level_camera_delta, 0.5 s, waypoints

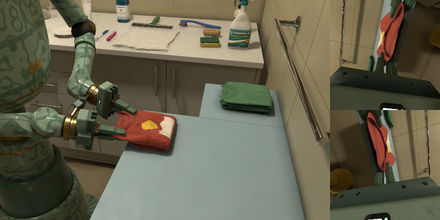R -125 507 627, 97 23 7, 23 -97 -5, 7. L -103 506 733, 87 22 -44, -23 97 3, 7. Base. Camera 539, 0 56 83, 100 0 0

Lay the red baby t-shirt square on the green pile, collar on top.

R593341503506507528493 L596340500507508528493 B500500500
